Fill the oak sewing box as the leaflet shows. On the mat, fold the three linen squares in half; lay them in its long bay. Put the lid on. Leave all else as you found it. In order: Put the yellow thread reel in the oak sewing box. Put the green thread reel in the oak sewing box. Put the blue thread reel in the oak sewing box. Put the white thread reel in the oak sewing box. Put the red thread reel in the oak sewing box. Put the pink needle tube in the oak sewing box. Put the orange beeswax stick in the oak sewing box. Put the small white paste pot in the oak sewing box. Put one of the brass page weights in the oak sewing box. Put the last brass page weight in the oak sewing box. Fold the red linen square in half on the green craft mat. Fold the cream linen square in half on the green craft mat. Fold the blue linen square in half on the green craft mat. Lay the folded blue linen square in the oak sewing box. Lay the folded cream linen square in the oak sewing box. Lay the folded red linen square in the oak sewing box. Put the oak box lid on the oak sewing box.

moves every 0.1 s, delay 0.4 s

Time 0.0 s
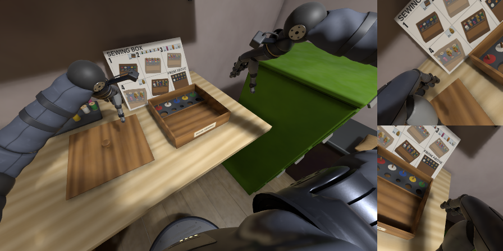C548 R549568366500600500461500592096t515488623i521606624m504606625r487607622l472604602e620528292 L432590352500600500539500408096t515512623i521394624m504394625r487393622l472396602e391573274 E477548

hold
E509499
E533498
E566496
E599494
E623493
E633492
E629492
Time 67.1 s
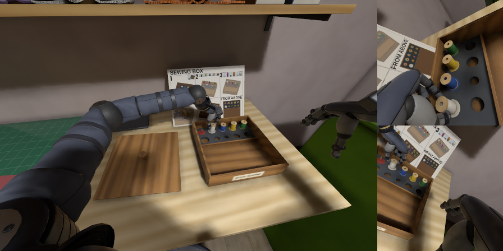C542 R590569316500600500500500600096t515488623i521606624m504606625r487607622l472604602e619506218 L530612376500600500421500439014t516473624i515434626m507455562r490457556l478458551e434566336 E520542

hold
Lt500495499i501506499
Lt500499500i500501500
Lt500502500i500499500
Lt500503500i500497500
Lt500504500i500496500
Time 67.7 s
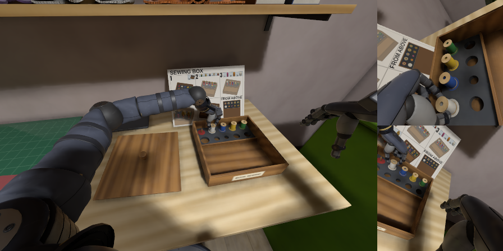C542 R590569316500600500500500600096t515488623i521606624m504606625r487607622l472604602e619506218 L530612376500600500421500439014t516473624i515434626m507455562r490457556l478458551e434566336 E520542

Li500496500
Lm500501505r500501502l500501501
Lm500501506r500502506l501502505
Lm499500506r500501504l500502504
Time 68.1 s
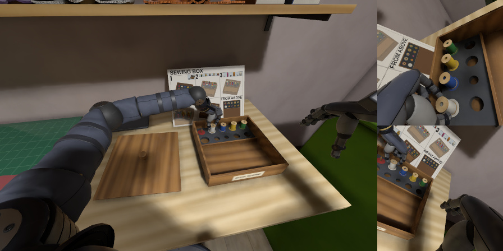C542 R590569316500600500500500600096t515488623i521606624m504606625r487607622l472604602e619506218 L530612376500600500421500439018t515476624i515432626m507455562r490457556l478458551e434566336 E520542

Lm499500506r500501507l501502506
Lm500500505
Lm500501504r500501505l501501504
Lm500500502r500500502
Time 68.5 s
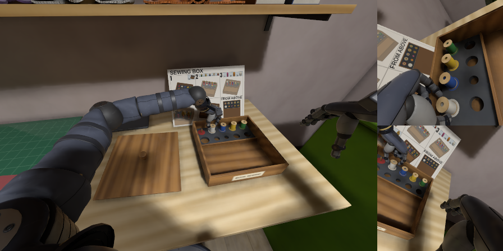C542 R590569316500600500500500600096t515488623i521606624m504606625r487607622l472604602e619506218 L530612376500600500421500439021t515478624i515428626m507456567r490459559l478460554e434566336 E520542

Lm500500502
Lm500500501
L500497500
L500491500
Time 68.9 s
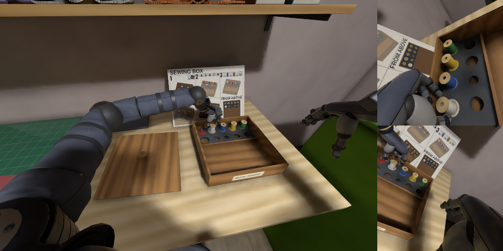C542 R590569316500600500500500600096t515488623i521606624m504606625r487607622l472604602e619506218 L530612376500600500421500439021t515478624i515428626m506456573r490460565l479461558e434566336 E520542

L500484499
L499479499e499487501
L495476499500499500500
L487475500500496500500
L474480499500491500500t500501500i500499500
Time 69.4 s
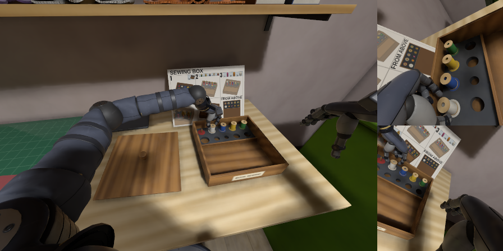C542 R590569315500600500500500600096t515488623i521606624m504606625r487607622l472604602e619506218 L530611377500600500421500439021t515478624i515428626m506457574r490460566l479461559e434566336 E520542

L460487499500487500500
L451495498500484500500
L448497498499483500500t500501500
L448498498499483500500t500502500i500499500e462496484
